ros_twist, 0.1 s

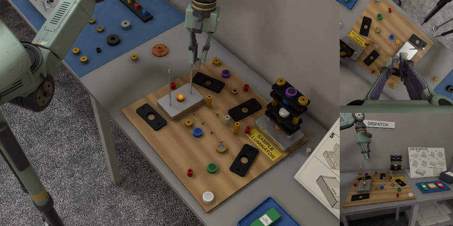R 648 -220 1037, -21 -15 -97, -57 82 -1, 15. Base. Camera 35 -824 1909, 38 46 -80, 76 -65 -1

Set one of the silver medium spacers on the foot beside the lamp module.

twist: {linear: {x: 0.037, y: 0.088, z: 0.021}, angular: {x: 0.00, y: 0.00, z: 0.00}}
gripper: {position: 0.000}
cmd_vel: {linear: {x: 0.000, y: 0.000}, angular: {z: 0.00}}
